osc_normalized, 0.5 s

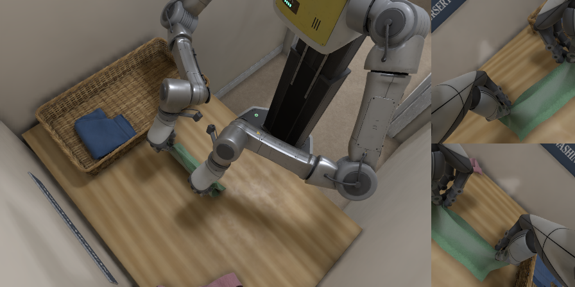R 597 -18 106, -20 -5 -98, 95 23 -21, 1, tips 16 37 136, 26 53 136, 6 56 137, -11 51 131. L 575 159 105, -20 0 -98, -98 -2 20, 0, tips 17 -41 135, 26 -55 136, 7 -57 136, -12 -51 131. Base. Camera 809 440 1089, -31 -34 -89, -80 60 6

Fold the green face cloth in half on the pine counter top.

[0.177, 0.023, -0.083, -0.002, 0.006, 0.000, 1.00, 0.001, 0.006, 0.002, 0.000, 0.000, 0.000, 0.000, 0.000, 0.000, 0.000, 0.000, 0.000, 0.175, 0.024, -0.079, -0.001, 0.007, 0.000, 1.00, 0.000, 0.000, 0.000, 0.000, 0.000, 0.000, 0.000, 0.000, 0.000, 0.000, 0.000, 0.000, 0.000, 0.000, 0.000]
